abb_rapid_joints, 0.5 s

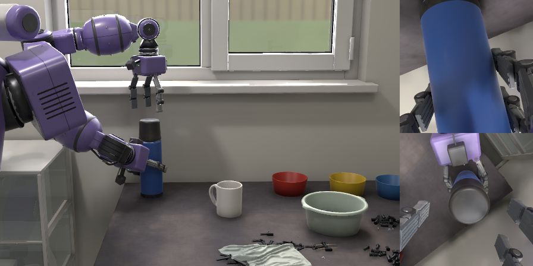R joints 138 7 97 101 77 98 153, 541 -400 312, 0 0 -100, 80 60 0, 98. L joints 119 -2 -101 78 -162 70 -73, 551 -403 100, 78 -42 -47, 48 88 0, 73. Torso joints 349. Camera -1140 -530 602, 97 -2 -22, -2 -100 0
T_ROB_R: MoveAbsJ [138.0,7.4,96.9,101.2,77.0,97.6,153.0], vmax, fine, tool0;
T_ROB_R: g_MoveTo 97.9;
T_ROB_L: MoveAbsJ [118.9,-1.8,-100.6,77.9,-161.9,69.9,-72.7], vmax, fine, tool0;
T_ROB_L: g_MoveTo 72.9;
Set_torso [349.3];

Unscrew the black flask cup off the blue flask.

T_ROB_R: MoveAbsJ [135.8,6.2,100.8,102.8,79.7,93.9,153.0], vmax, fine, tool0;
T_ROB_R: g_MoveTo 89.0;
T_ROB_L: MoveAbsJ [119.1,-1.6,-100.4,78.3,-161.7,70.0,-72.8], vmax, fine, tool0;
T_ROB_L: g_MoveTo 55.9;
Set_torso [348.4];
